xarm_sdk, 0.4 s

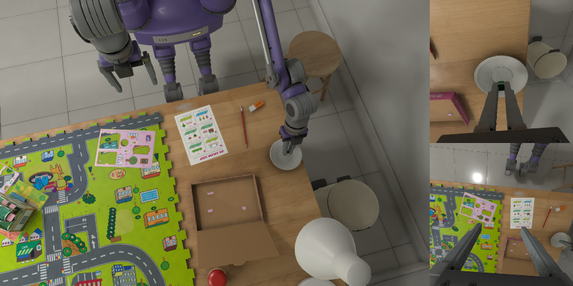R 409 -160 364, 0 0 -100, 0 100 0, 80. L 614 267 48, 33 -1 -95, 2 100 0, 12. Camera 785 -51 979, -27 7 -96, 24 97 1
right.set_servo_cartesian([409.3, -160.1, 364.4, 180.0, 0.0, 180.0])
right.set_gripper_position(850)
left.set_servo_cartesian([614.5, 267.5, 47.7, -179.8, 19.1, 178.8])
left.set_gripper_position(123)

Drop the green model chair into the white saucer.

right.set_servo_cartesian([409.2, -160.2, 364.5, 180.0, 0.0, 180.0])
left.set_servo_cartesian([614.5, 267.0, 43.8, -179.9, 19.0, 178.8])
left.set_gripper_position(92)
